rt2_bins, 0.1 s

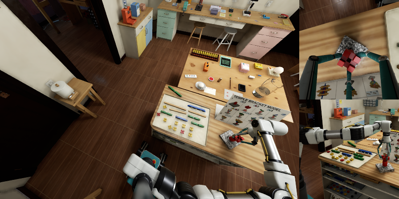R 611 -554 115, -4 -4 -100, 59 80 -6, 59, tips 0 -34 199, 33 18 199, -32 18 199. Base. Camera 138 22 1005, 41 25 -88, 50 -87 -1

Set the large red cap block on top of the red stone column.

0 128 128 127 128 128 128 191 128 128 128 128 128 128 128 128 128 128 128 128
